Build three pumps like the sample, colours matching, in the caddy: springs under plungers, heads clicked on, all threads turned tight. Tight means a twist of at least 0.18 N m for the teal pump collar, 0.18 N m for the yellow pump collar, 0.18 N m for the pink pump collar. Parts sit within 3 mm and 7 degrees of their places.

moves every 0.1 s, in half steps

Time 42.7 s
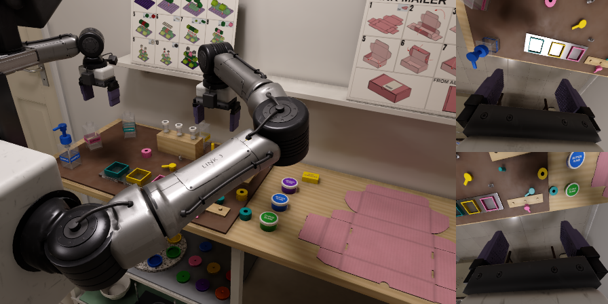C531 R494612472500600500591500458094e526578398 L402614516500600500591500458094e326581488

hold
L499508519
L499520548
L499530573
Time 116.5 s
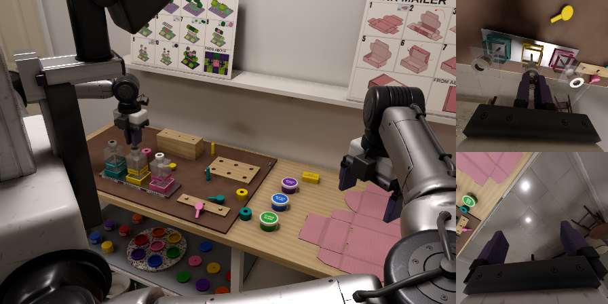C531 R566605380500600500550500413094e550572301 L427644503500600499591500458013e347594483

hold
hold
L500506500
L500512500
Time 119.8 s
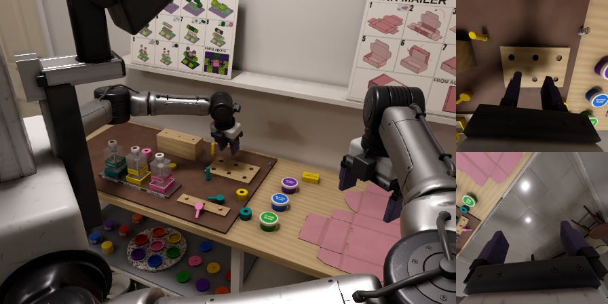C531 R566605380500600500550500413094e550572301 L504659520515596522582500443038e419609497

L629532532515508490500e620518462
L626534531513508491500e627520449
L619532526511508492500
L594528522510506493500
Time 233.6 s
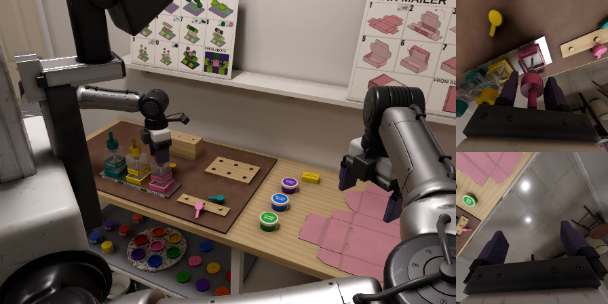C531 R566605380500600500550500413094e550573301 L448652493500600500559500419047e367601494

L500500500500378500500e501494502
L500500500500382500500
L501500502499398498500
L500500500499422498495
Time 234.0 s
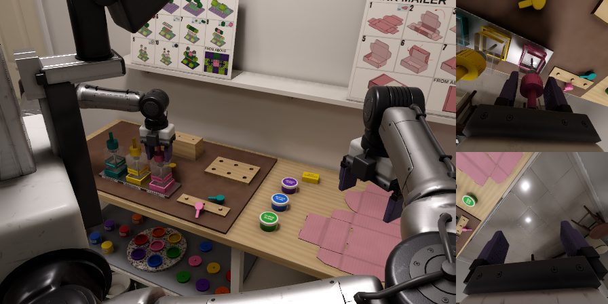C531 R566605380500600500550500413094e550573301 L448652493500600500599500484047e367600494

L500498500500456500500
L500500500500484500500
L500500500500496500495
L500500500500500500495
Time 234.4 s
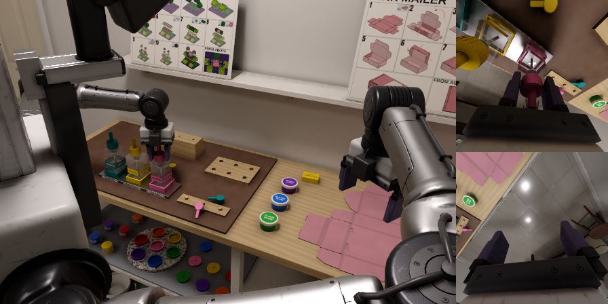C531 R566605380500600500550500413094e550573301 L448652493500600500600500498037e367600493

L500500500500500500495
L500500500500500500495
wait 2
L500500500500502500495
hold
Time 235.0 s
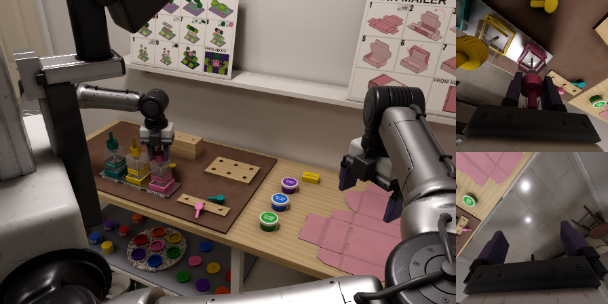C531 R566605380500600500550500413094e550573301 L448652493500600500600500498035e367600493

hold
L500500500500528500500
L500502500500560500500
L500502500500590500500
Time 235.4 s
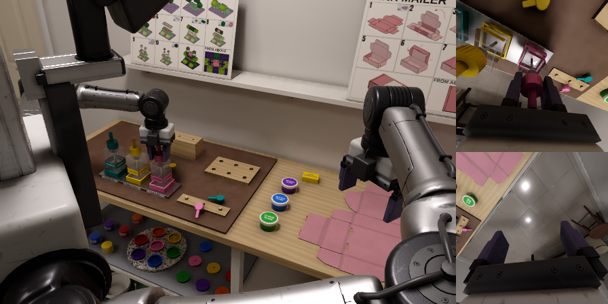C531 R566605380500600500550500413094e550573301 L448652493500600500599500484035e367600493

L500502500500608500500
L500502500500620500500
L500502500502622499500
L500502500502622499500
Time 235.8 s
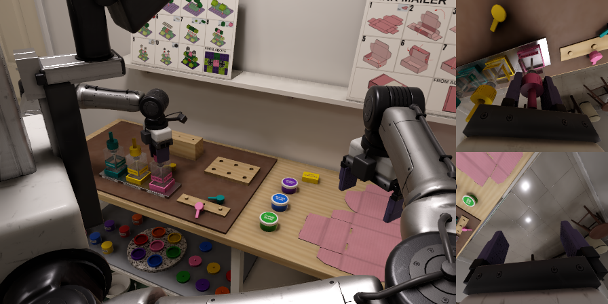C531 R566605380500600500550500413094e550573301 L448652493500600499550499413035e367600493

L500502500502620499500
L501502502503620501500
L501502502503622501500
L501502502502622499500
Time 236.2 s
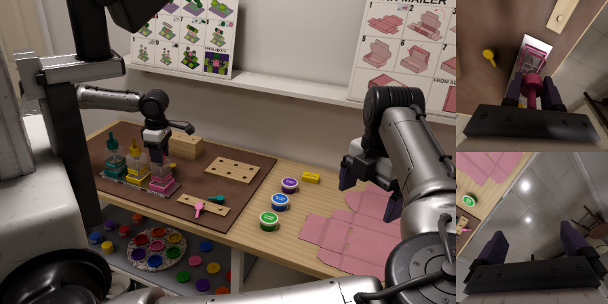C531 R566605380500600500550500413094e550573301 L448652493500600500466500406035e367600494

L499502503502620499500
L501502502502620499500
L501502502502622499500
L501502502502622499500
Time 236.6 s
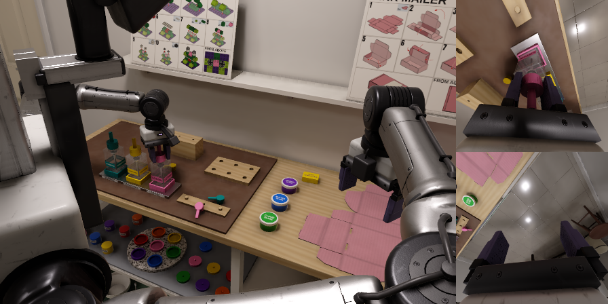C531 R566605380500600500550500413094e550573301 L448652493500600500406500465035e367601494

L501502502502620499500
L501502502502620499500
L501502502500622500500
L501502502500622500500e499494503
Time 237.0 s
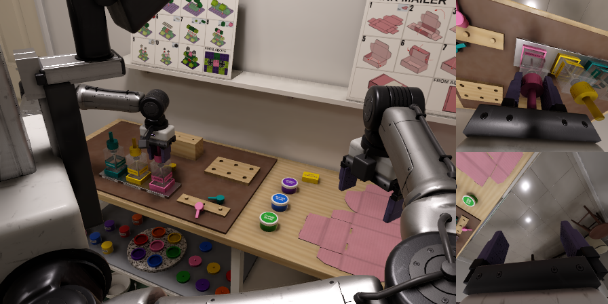C531 R566605380500600500550500413094e550573301 L448652493500600500413500549035e367601494

L501502502502618499500
L500502500502602499500
L500502500500578500512
L500502500500546500500
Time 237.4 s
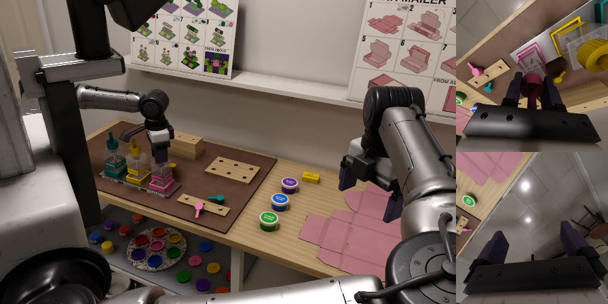C531 R566605380500600500550500413094e550572301 L448652493500600500467500594035e367600494

hold
L500500500
L500498500500494500500
L500498500500470500500
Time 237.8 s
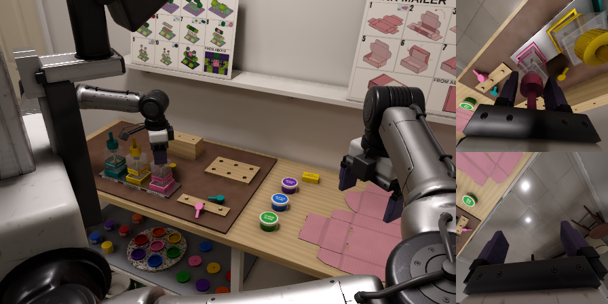C531 R566605380500600500550500413094e550572301 L448652493500600500473500596047e367600494

L500500500500440500500
L500500500500410500500
L500500500500390500500
L500500500500382500500
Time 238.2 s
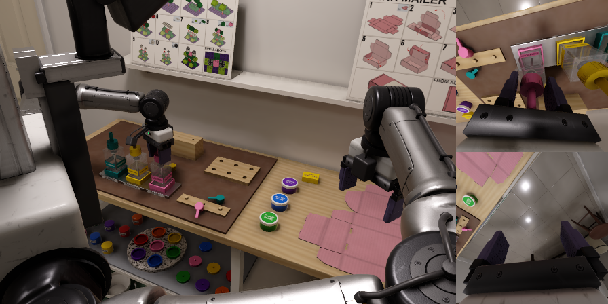C531 R566605380500600500550500413094e550572301 L448652493500600500432500573047e367600494

L500500500500378500500
L500500500500378500500
L500500500500378500500
L500500500500380500500
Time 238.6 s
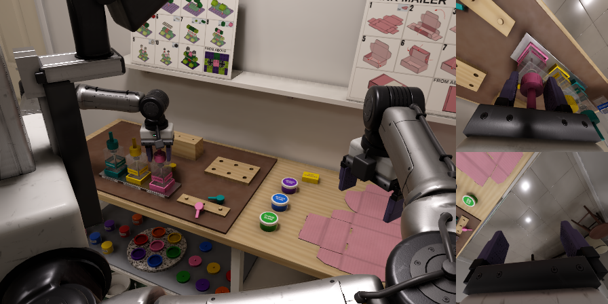C531 R566605380500600500550500413094e550572301 L448652493500600500401500485047e367600493

L500500500500380500500
L500500500500378500500
L500500500500378500500
L500500500500378500500
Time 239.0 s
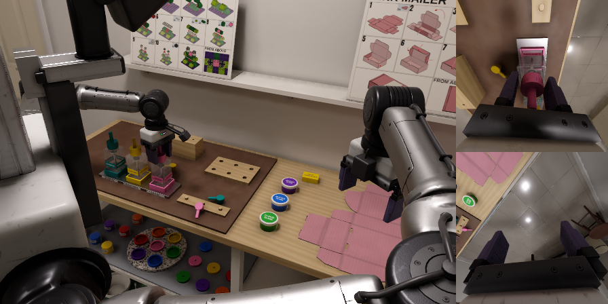C531 R566605380500600500550500413094e550572301 L448652493500600500439500421047e367601493

L500502500500378500500
L500500500500378500500
L500500500500378500500e499494503
L500500500500378500500
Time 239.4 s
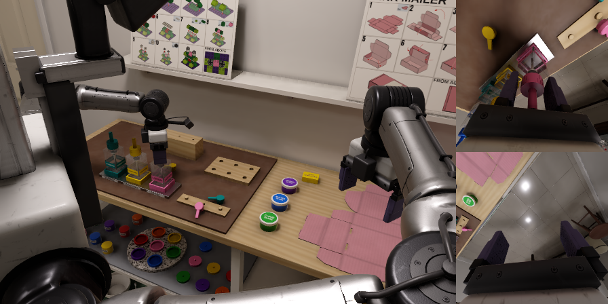C531 R566605380500600500550500413094e550572301 L448652493500600500522500402047e367601494

L500500500500378500500
L500500500500380500500
L500500500500380500500
L500500500500378500500
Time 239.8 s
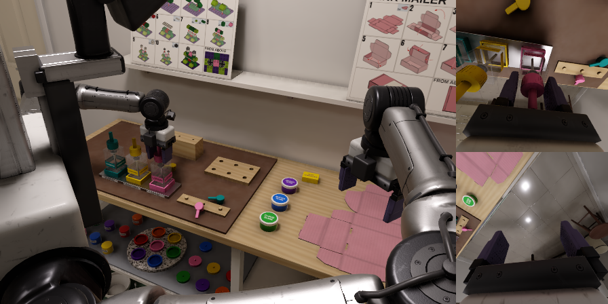C531 R566605380500600500550500413094e550572301 L448652493499600500593501463047e367600494

L500500500500378500500
L500500500500378500500
L500500500500382500500
L500500500500398500500
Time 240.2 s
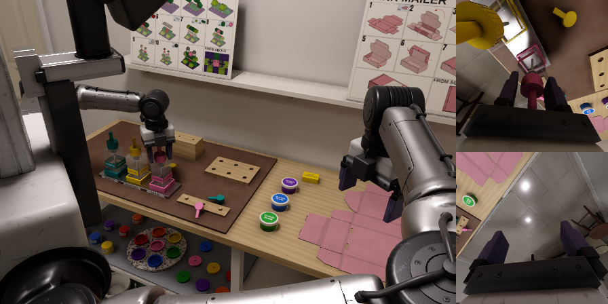C531 R566605380500600500550500413094e550572301 L448652493499600500588501547047e367601494

L500500500502420499495
L500500500502454499500
hold
hold
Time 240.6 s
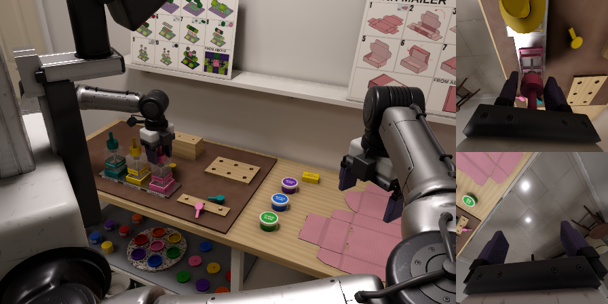C531 R566605380500600500550500413094e550572301 L448652493500600500564500577046e367601493

hold
L500500500500500500495
hold
L500500500500500500495
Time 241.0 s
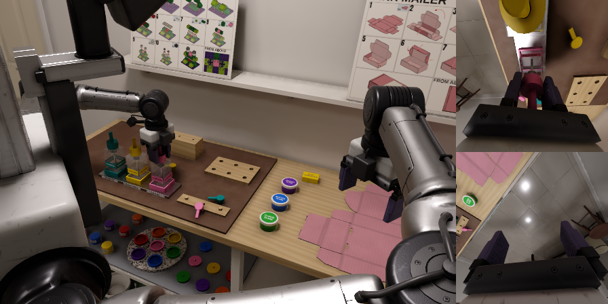C531 R566605380500600500550500413094e550572301 L448652493500600500564500576037e367601493

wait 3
L500500500500500500495
hold
hold
L500500500500528500500
L500500500500560500500
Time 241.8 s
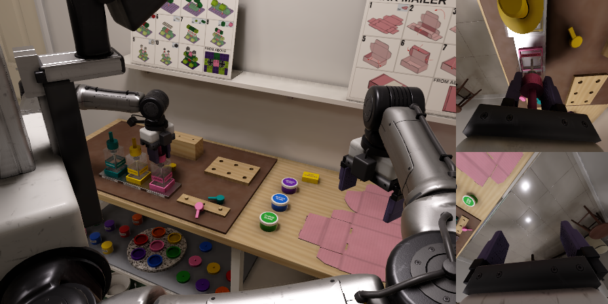C531 R566605380500600500550500413094e550572301 L448652493500600500569500572035e367601493

L500500500500592500500
L500500500500610500500
L500500500500618500500
L500502500500620500500
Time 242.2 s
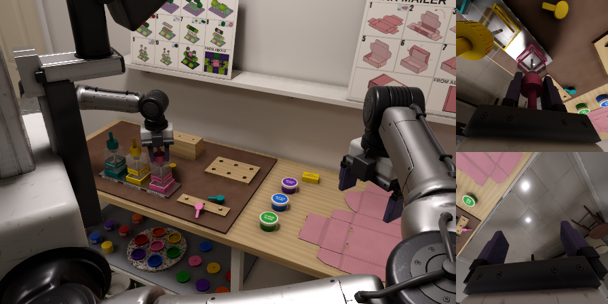C531 R566605380500600500550500413094e550572301 L448652493500600500600500507035e367601493

L502502499500620500500
L500500500500620500500
L500500500500620500500
L500500500500622500500
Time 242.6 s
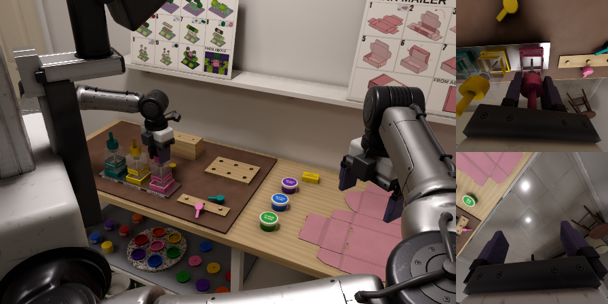C531 R566605380500600500550500413094e550572301 L448653493500600500570500429035e366601493

L501502502501622502500
L501502502501620502500
L501500502500620500500
L498502501502622499500
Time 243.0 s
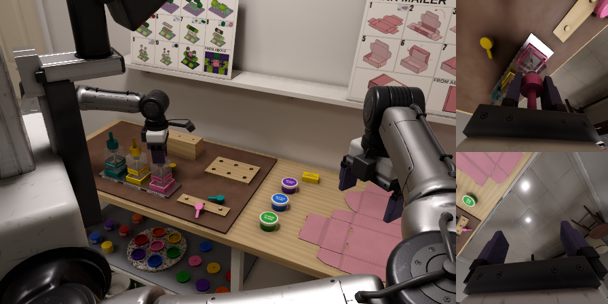C531 R566605380500600500550500413094e550572301 L448653493500600499491499400035e367601493

L498502501502622499500
L501502502502622499500
L501500502502620499500
L501502502502620499500
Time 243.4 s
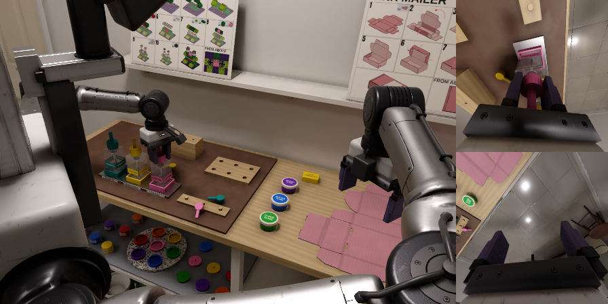C531 R566605380500600500550500413094e550572301 L448653493500600499418499443035e367601493

L499500503502622499500
L499500503502618499500
L501500502502602499500e499492503
L502500499502582499500
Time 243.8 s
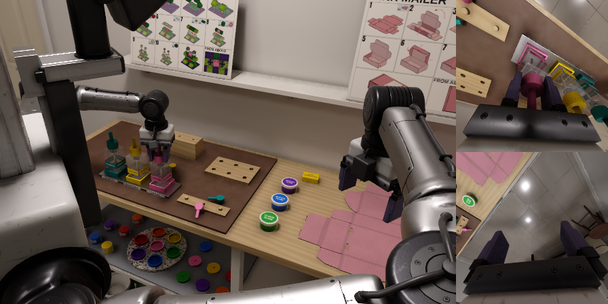C531 R566605380500600500550500413094e550572301 L448653493500600500402500519036e367601493

L502500499500548500500
L500500500500518500500
L500500500500506500500
hold
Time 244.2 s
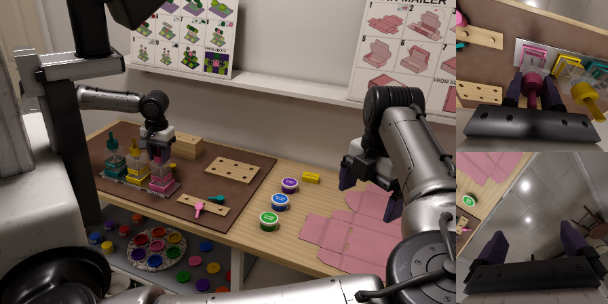C531 R566605380500600500550500413094e550572301 L448653493500600500408500539035e367601493

hold
L500500500500502500513
hold
hold
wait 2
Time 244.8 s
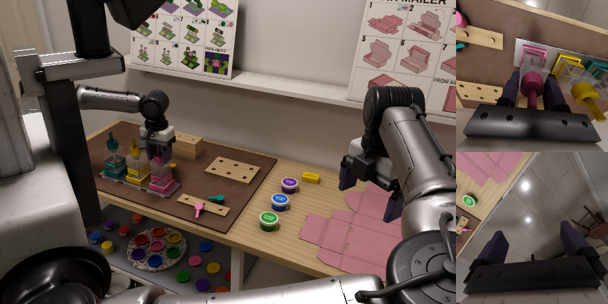C531 R566605380500600500550500413094e550572301 L448653493500600500408500540048e367601493

hold
hold
hold
L502460499500502500500
L505422497500504500497
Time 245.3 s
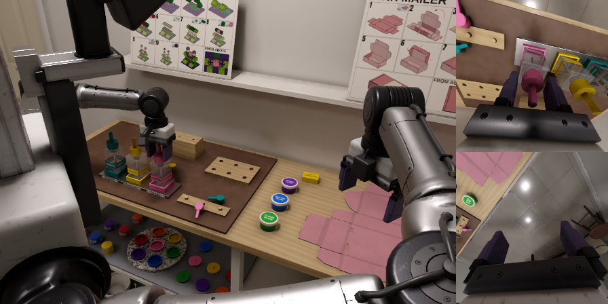C531 R566605380500600500550500413094e550572301 L448650493500600500408500540048e367600493

L512406498500508500500
L521422493500514500500
L535454485500524500500
L550490479500534500500
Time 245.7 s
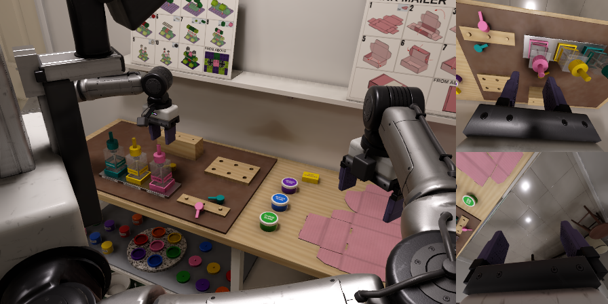C531 R566605380500600500550500413094e550572301 L454634491500600500415500552045e372600495

L572528472498544501500
L589552467498550501500
L599568464500554500500e602544513
L602572465502556499500
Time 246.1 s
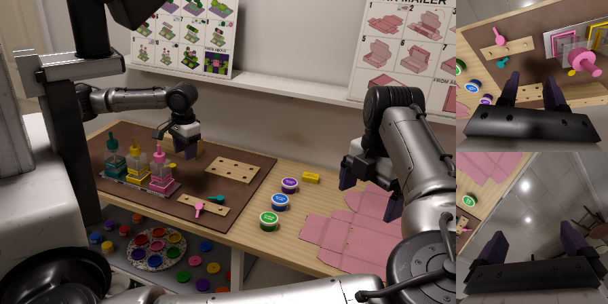C531 R566605380500600500550500413094e550572301 L472645484500600500439500579045e390609498

L600576466502556499500
L597580465499554498500
L588584468499548498500
L574586473502542499500
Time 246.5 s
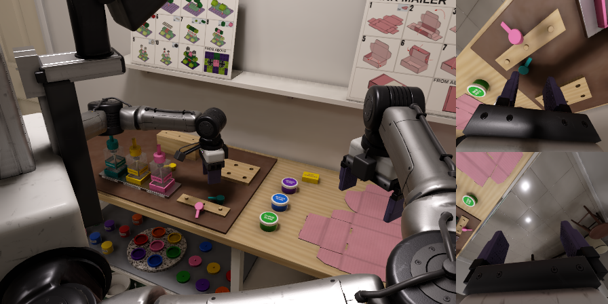C531 R566605380500600500550500413094e550572301 L491662477500600500472500596045e410619497

L550576482502528499500
L525560491500514500500
L506534499
L501512502501502497500
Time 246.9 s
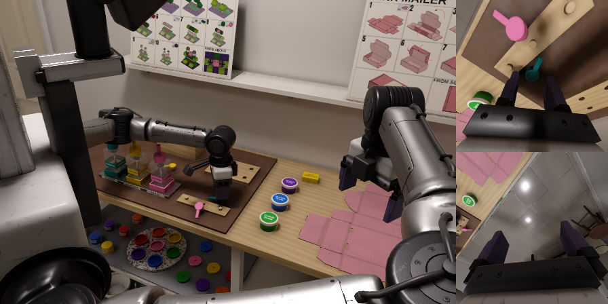C531 R566605380500600500550500413094e550572301 L496672475499600500482500598045e417625494

hold
L500500500500500500500
hold
hold
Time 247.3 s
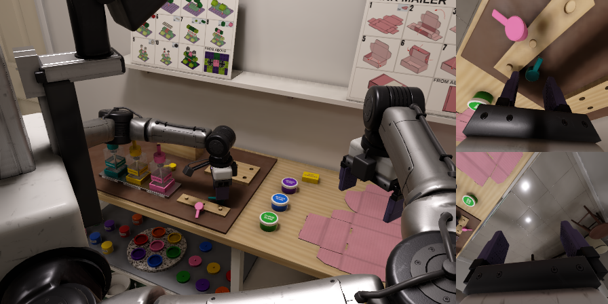C531 R566605380500600500550500413094e550572301 L497672475500600500482500598045e417625494

Le501480506
Le503466510
Le501460511
Le505462509
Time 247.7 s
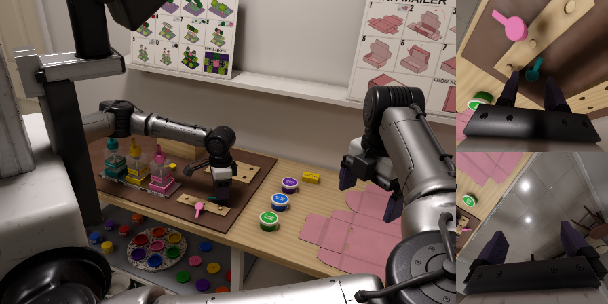C531 R566605380500600500550500413094e550572301 L497672475500600500482500598045e418619495

Le502466508
hold
hold
hold
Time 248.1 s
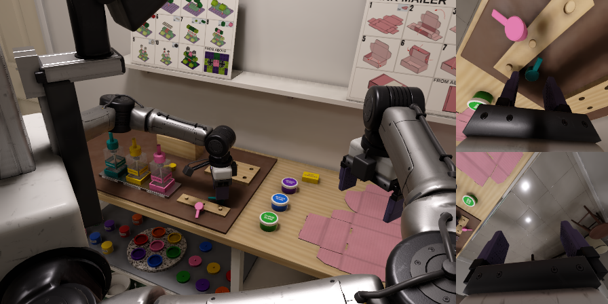C531 R566605380500600500550500413094e550572301 L496672475500600500482500598045e418615496

L497526499500500500488
L497548499500500500460
L497540499500500500460
L499514498500500500460
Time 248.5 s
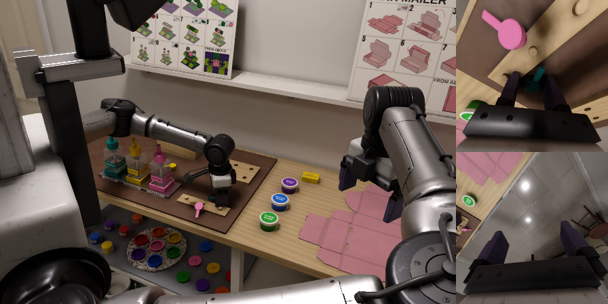C531 R566605380500600500550500413094e550572301 L496679475500600500482500598041e418618496

hold
L501498502500500500463
hold
L500500500
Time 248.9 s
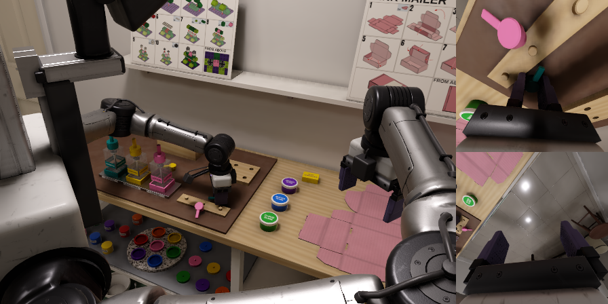C531 R566605380500600500550500413094e550572301 L496679475500600500482500598025e418618496

hold
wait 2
L496468502
L490436503500496500500
L473406513500488500500e469450514
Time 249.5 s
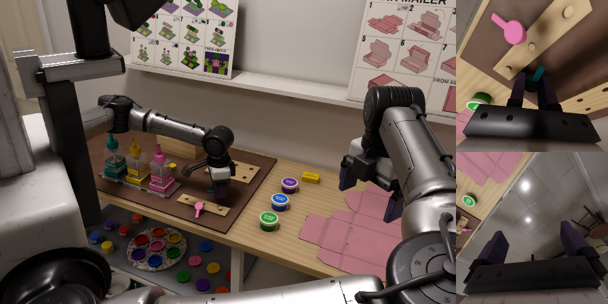C531 R566605380500600500550500413094e550572301 L495671476500600500480500598025e417615496

L451398522498480501500
L430398531498472501500
L415410537499468503500
L406418540499464503500
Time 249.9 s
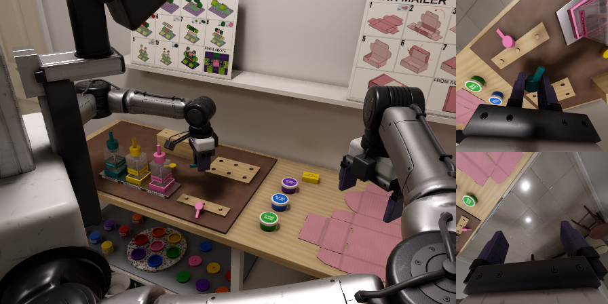C531 R566605380500600500550500413094e550572301 L480650482500600500461500592025e403605499

L401424545499462503500
L395430546499460503500
L393438547498460501500
L391448546500460500500
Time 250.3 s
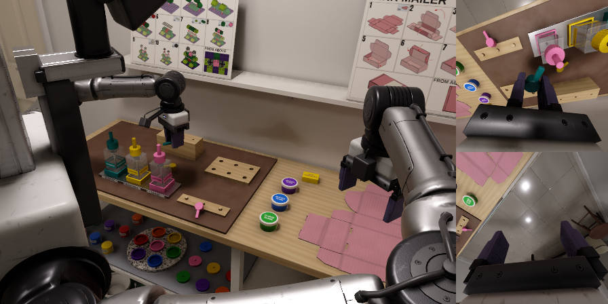C531 R566605380500600500550500413094e550572301 L461638491499600499439500579025e380598498

L384458547501460502500
L383472548501460502500
L381482549500460500500
L378494548500460500500
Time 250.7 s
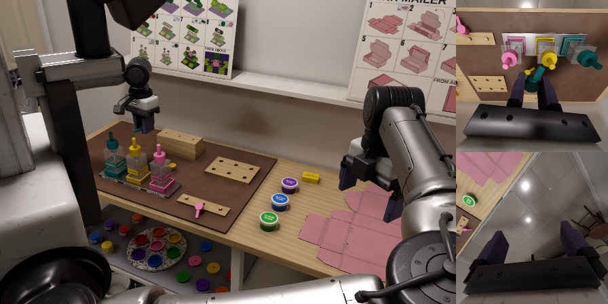C531 R566605380500600500550500413094e550572301 L434631502500600499417500556025e357594489

L376502549500460500500e403490439
L383510548502462499500
L394514544502464499500
L417520531501472502500
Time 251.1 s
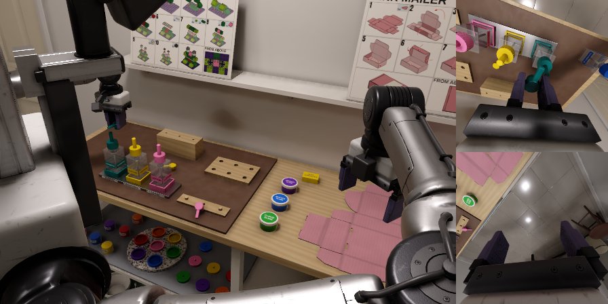C531 R566605380500600500550500413094e550572301 L410633512501600500405501531025e339592476

L443522522501482502500
L474516512501492502500
L493506504
hold
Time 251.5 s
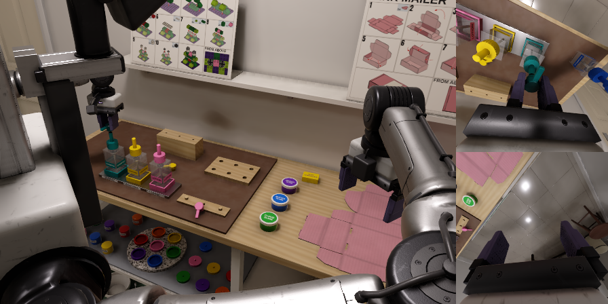C531 R566605380500600500550500413094e550572301 L405636514500600500403500526025e335591473

hold
L499504498500498500500
L499508498
L499512498500498500500
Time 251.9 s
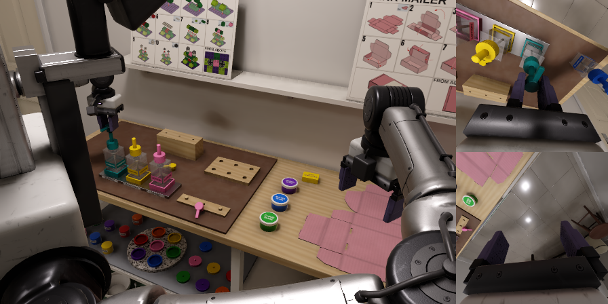C531 R566605380500600500550500413094e550572301 L405637513500600500403500525025e334591473

L501514497
L502510499
L500506500
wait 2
L499508498
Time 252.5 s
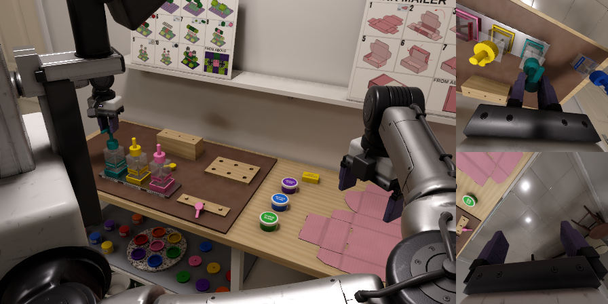C531 R566605380500600500550500413094e550572301 L405638513500600500403500525025e334591472

L501514497
L501518497
L500520496
L500524496
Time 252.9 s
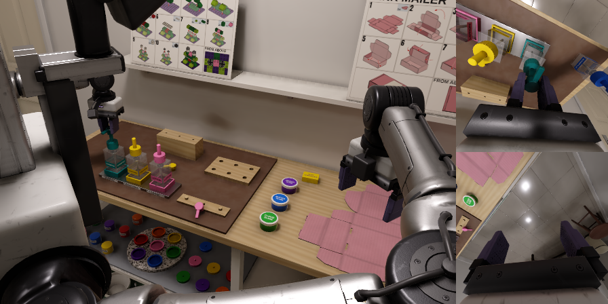C531 R566605380500600500550500413094e550572301 L405639513500600500403500525025e334590472

L500526496
L500524496
hold
hold
L500510496
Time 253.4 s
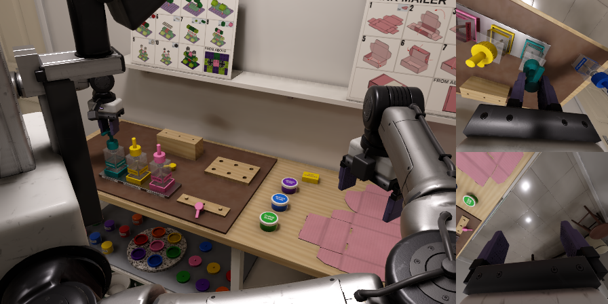C531 R566605380500600500550500413094e550572301 L405640513500600500403500525025e334590472

L499502498
L500494500e501508502
L500490500
L501490502
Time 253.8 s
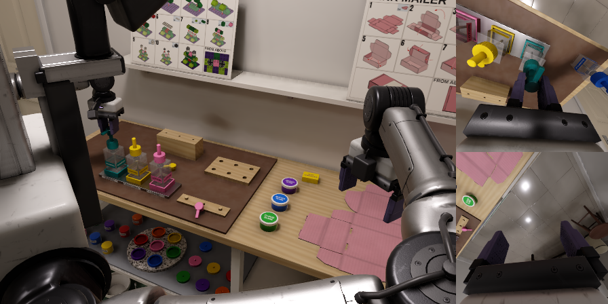C531 R566605380500600500550500413094e550572301 L405639513500600500403500525025e334592473

hold
hold
hold
L500506500
L501510502500500500514
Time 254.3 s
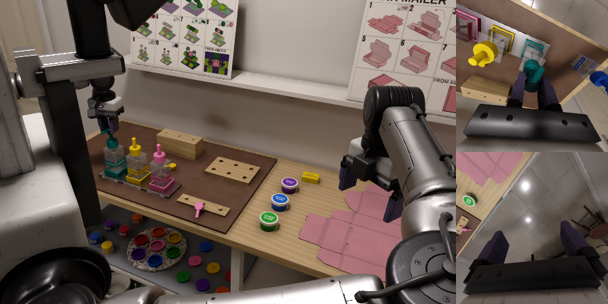C531 R566605380500600500550500413094e550572301 L405639513500600500403500525025e334591473

L501510502
hold
hold
hold
